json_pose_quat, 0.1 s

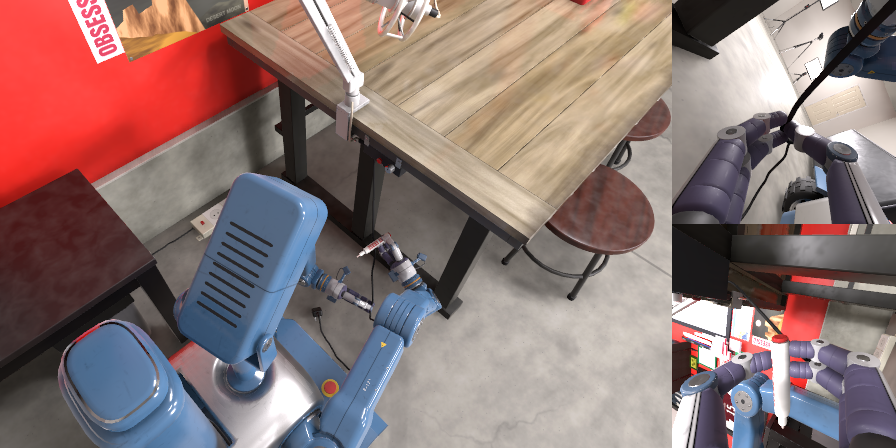R 613 93 405, 13 92 37, 25 33 -91, 11, tips 0 -17 131, 12 11 130, -12 10 130. L 509 22 184, 30 -95 -8, -44 -21 87, 0, tips 0 8 145, 12 -5 146, -12 -2 146. Camera -26 -311 1491, 43 40 -81, 71 -70 3
{"right": {"position": [0.613, 0.093, 0.405], "rotation": [0.815, -0.561, -0.016, -0.141], "gripper": 0.011, "thumb": [0.000, -0.017, 0.131], "index": [0.012, 0.011, 0.130], "middle": [-0.012, 0.010, 0.130]}, "left": {"position": [0.509, 0.022, 0.184], "rotation": [0.624, 0.730, -0.073, 0.270], "gripper": 0.000, "thumb": [0.000, 0.008, 0.145], "index": [0.012, -0.005, 0.146], "middle": [-0.012, -0.002, 0.146]}}

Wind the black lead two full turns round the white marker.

{"right": {"position": [0.614, 0.093, 0.405], "rotation": [0.816, -0.561, -0.017, -0.141], "gripper": 0.000, "thumb": [0.000, 0.007, 0.113], "index": [0.012, -0.007, 0.119], "middle": [-0.012, -0.007, 0.120]}, "left": {"position": [0.507, 0.021, 0.181], "rotation": [0.621, 0.733, -0.077, 0.266], "thumb": [0.000, -0.029, 0.117], "index": [0.012, 0.026, 0.127], "middle": [-0.012, 0.028, 0.126]}}
